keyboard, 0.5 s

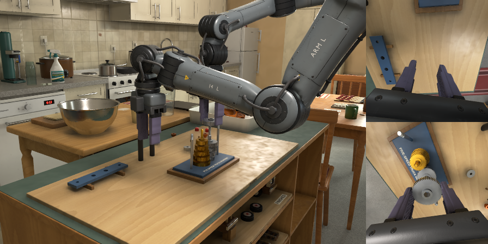R 94 256 1048, 0 100 0, -65 0 76, 55. L -90 262 862, 0 100 0, 65 0 -76, 44. Base. Camera 425, 0 25 97, 100 -1 0

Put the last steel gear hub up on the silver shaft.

R> a4 f38 s3 x12
